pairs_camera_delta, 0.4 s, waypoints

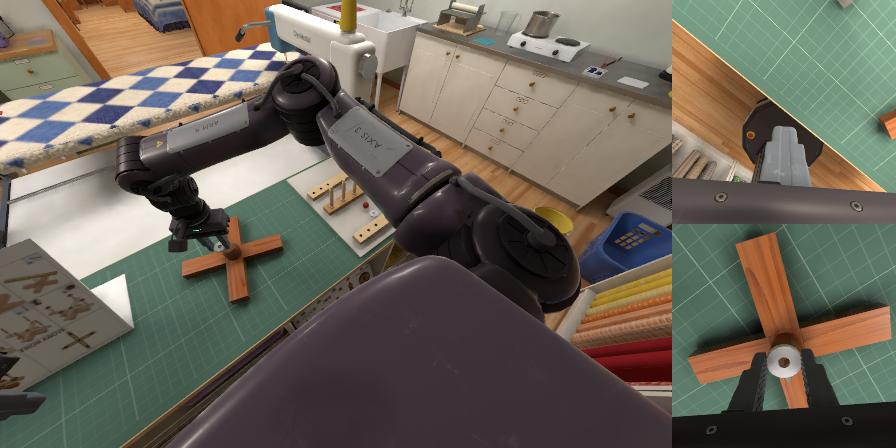R -315 57 601, -1 58 81, -99 14 -10, 30. L -421 244 305, -1 58 81, 28 -78 56, 0. Base. Head -44 54. Camera 658, 0 -59 -81

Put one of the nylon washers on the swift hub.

R: position x=-6 y=-16 z=+23 grip=-30 | L: position x=+0 y=+0 z=+0 rotation rx=-0.1 ry=-0.1 rz=+0.0 | base forward=+0 left=+0 turn_left=+0.0
